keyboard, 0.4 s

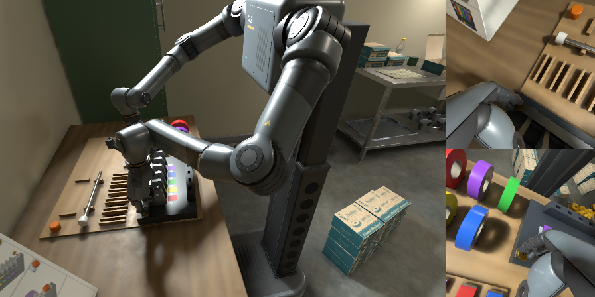R -329 576 838, -46 89 5, 88 46 -12, 96, tips 17 -10 123, 29 102 125, 6 102 124, -13 41 66. L -228 568 586, 15 78 61, 16 -63 76, 95, tips 17 10 123, 29 -101 125, 6 -102 125, -13 -40 67. Base. Camera 673, 1 56 83, 100 -2 0

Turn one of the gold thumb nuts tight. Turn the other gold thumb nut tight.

R> d24 w30 e51 index 0 1 0 middle 0 2 -1 L> d25 f1 s22 k1 e50 j1 index 0 -3 -1 middle 0 -1 0
